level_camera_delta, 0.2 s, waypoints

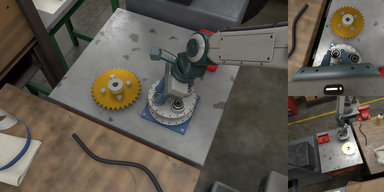R 22 637 398, -45 89 4, 10 1 99, 32. Camera 702, -3 85 52, 100 4 0

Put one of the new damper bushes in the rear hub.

R500502500500500499524
